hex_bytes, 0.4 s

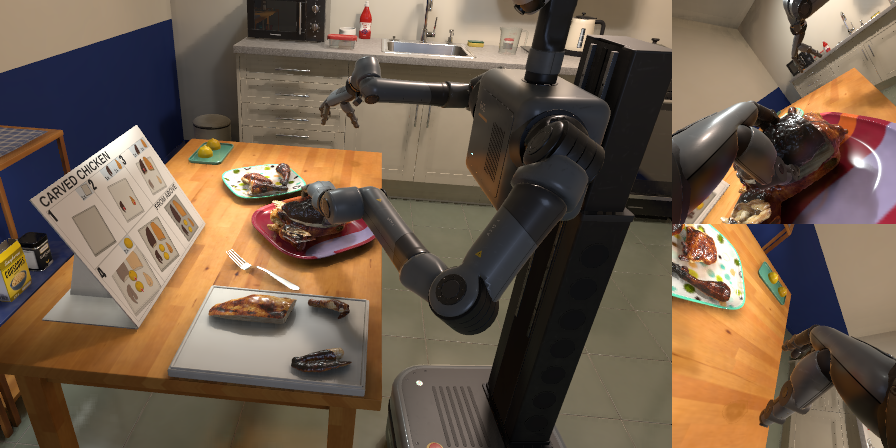R 38 493 1603, 16 91 38, -92 0 38, 95, tips 17 -9 123, 29 103 125, 6 103 125, -18 102 121. L -6 585 1135, -13 86 50, 32 51 -80, 52, tips 17 -17 123, 27 -86 125, 6 -85 125, -16 -86 121. Base. Camera 1411, 2 48 88, 100 -5 0

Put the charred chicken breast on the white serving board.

80080080080080080001D8008008008008008008008008008008008007FE80B7FC7D58007FEDE87D68D586A7FA7E88088008338098068267F9800800800
